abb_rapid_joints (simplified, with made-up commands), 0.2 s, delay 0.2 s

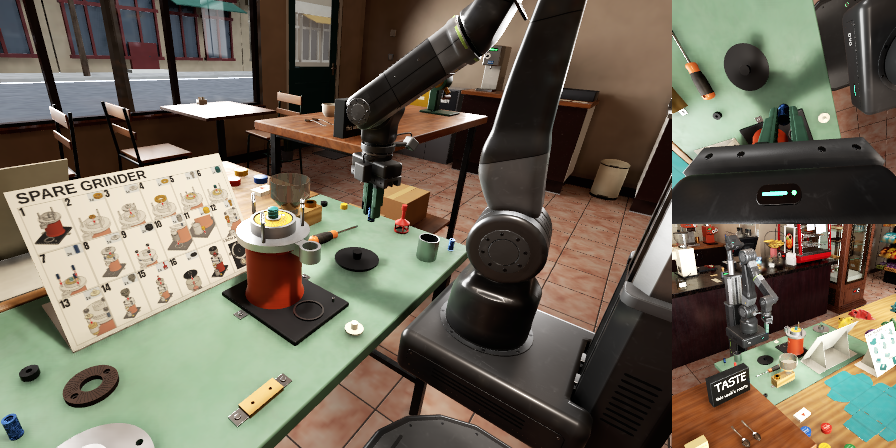R joints -8 11 117 -1 52 114, 351 -26 196, 0 -1 -100, -96 28 0, 15. Torso joints 407. Base. Camera -53 606 515, 56 -71 -43, -77 -64 5
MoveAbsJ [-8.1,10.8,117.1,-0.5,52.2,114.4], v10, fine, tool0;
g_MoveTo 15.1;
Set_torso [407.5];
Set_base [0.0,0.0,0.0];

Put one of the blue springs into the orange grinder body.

MoveAbsJ [-18.4,11.7,103.1,0.2,65.4,133.1], v300, fine, tool0;
g_MoveTo 0.0;
Set_base [-0.2,-0.1,0.0];
